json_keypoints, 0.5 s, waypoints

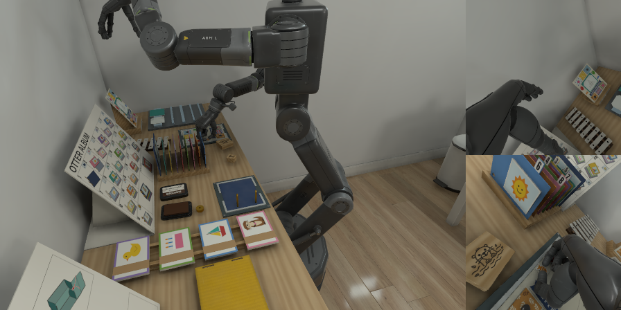R 326 -82 801, 2 2 -100, 76 65 3, 1, tips 18 35 106, 19 58 107, 6 44 74, -10 40 66, -21 39 59. L 562 -6 1267, 1 -5 -100, -100 6 -2, 96, tips 15 12 123, 21 -106 124, 4 -106 125, -13 -107 122, -28 -104 102. Base. Camera 57 984 1419, 12 -83 -54, -99 -11 -5
{"right": {"points": [323.5, -84.0, 921.3, 317.8, -88.6, 801.1, 334.1, -74.7, 801.7], "thumb": [17.7, 34.5, 105.8], "index": [18.6, 58.3, 107.4], "middle": [6.4, 43.7, 73.8], "ring": [-9.7, 40.5, 65.7], "little": [-21.3, 38.9, 59.4]}, "left": {"points": [560.2, 0.7, 1386.7, 503.9, -2.3, 1265.9, 619.7, -8.9, 1267.8], "thumb": [15.1, 12.0, 123.1], "index": [21.1, -105.7, 124.2], "middle": [4.0, -106.3, 125.3], "ring": [-12.5, -106.9, 121.6], "little": [-28.1, -104.4, 102.2]}, "base": [0.0, 0.0, 0.000]}

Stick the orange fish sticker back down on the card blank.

{"right": {"points": [320.7, -86.0, 920.2, 315.3, -90.4, 800.0, 330.5, -77.4, 800.5], "thumb": [18.6, 38.5, 104.0], "index": [18.6, 54.3, 106.4], "middle": [6.4, 43.8, 68.5], "ring": [-9.6, 40.4, 59.8], "little": [-20.3, 39.3, 55.1]}, "left": {"points": [561.2, 0.7, 1386.6, 504.2, -2.5, 1266.2, 620.0, -9.2, 1267.4]}, "base": [-0.4, -0.3, 0.000]}
